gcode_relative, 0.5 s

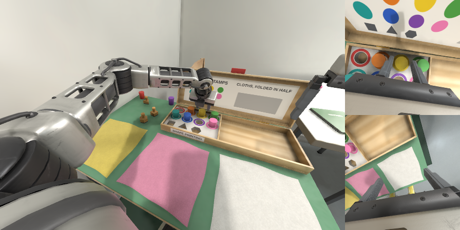R 452 -112 249, 0 0 -100, 0 -100 0, 110. L 619 223 79, 50 7 -87, 15 -99 0, 47. Base. Head 36 36. Camera 111 51 402, 65 48 -59, 59 -81 0

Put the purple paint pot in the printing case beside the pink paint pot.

T2 G91 G1 X-14.3 Y63.8 Z24.4 A0.0 B-0.6 C-6.3 S49.7
